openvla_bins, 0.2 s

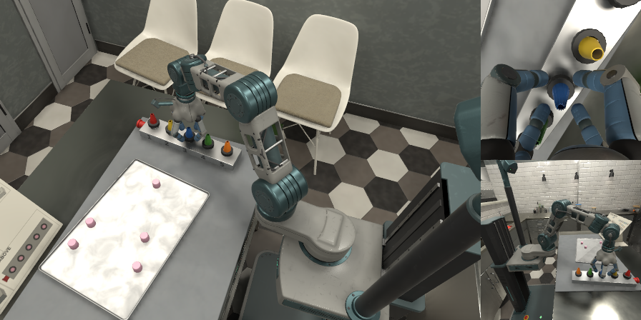R -176 -98 1202, -5 60 80, 63 -59 50, 52, tips 0 -36 158, 35 0 158, 0 35 157, -36 0 158. Base. Camera 993, 5 -60 -79

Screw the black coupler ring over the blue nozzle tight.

128 128 128 133 76 60 85 128 128 128 128 128 127 128 128 128 128 128 128 128 128 128
